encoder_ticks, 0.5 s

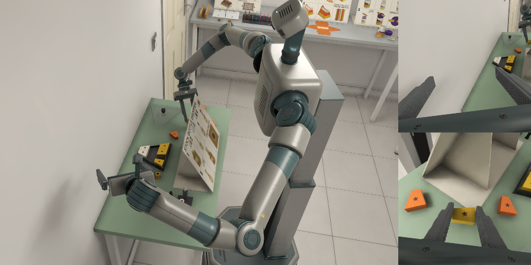R joints 31 73 -70 92 122 -61 67, 371 -397 60, -19 67 -72, 96 28 0, 46. L joints 46 51 -15 91 -75 82 -51, 669 322 459, 34 -81 -48, -94 -32 -12, 128. Torso joints 926. Base. Camera 522 1121 1350, -10 -73 -67, -99 9 5
2400,2879,1252,3093,3441,1354,2805,46,2569,2623,1881,3084,1193,2979,1470,128,926,0,0,2048

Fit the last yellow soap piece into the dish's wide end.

2584,2673,1187,3026,3225,1049,2697,40,2567,2624,1882,3086,1194,2978,1470,128,927,0,0,2048
